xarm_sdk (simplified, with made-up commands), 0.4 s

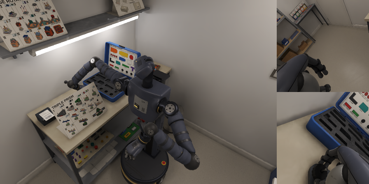R 161 -719 32, 0 0 -100, -98 -18 0, 32, tips 15 23 124, 24 70 125, 6 70 125, -10 40 65, -22 39 58. L 437 202 247, 0 0 -100, -94 34 0, 21, tips 15 -29 125, 24 -65 125, 7 -65 125, -10 -41 66, -21 -39 60. Base. Camera 853 568 1192, -60 -48 -64, -64 77 2
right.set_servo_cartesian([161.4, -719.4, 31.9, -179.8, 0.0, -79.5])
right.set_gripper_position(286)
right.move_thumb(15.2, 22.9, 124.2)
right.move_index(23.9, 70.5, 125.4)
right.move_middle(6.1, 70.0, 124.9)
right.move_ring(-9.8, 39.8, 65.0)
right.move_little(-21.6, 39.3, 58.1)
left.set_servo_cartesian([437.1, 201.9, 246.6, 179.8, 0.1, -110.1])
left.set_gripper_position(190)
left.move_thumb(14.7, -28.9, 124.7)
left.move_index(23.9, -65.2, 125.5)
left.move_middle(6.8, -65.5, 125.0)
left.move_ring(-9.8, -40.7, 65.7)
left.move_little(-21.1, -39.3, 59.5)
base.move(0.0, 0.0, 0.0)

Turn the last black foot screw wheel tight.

right.set_servo_cartesian([161.6, -720.2, 31.5, -179.8, 0.0, -122.1])
right.set_gripper_position(146)
right.move_thumb(17.2, 43.4, 118.6)
right.move_index(22.2, 58.0, 122.3)
right.move_middle(6.1, 60.2, 121.5)
right.move_ring(-9.7, 39.8, 60.9)
right.move_little(-20.3, 40.3, 55.0)
left.set_servo_cartesian([437.0, 201.8, 246.6, 179.7, 0.1, -110.1])
left.set_gripper_position(191)
left.move_thumb(14.6, -28.4, 124.9)
left.move_index(24.1, -65.6, 125.8)
left.move_middle(6.8, -65.3, 124.9)
left.move_little(-21.7, -39.4, 59.0)
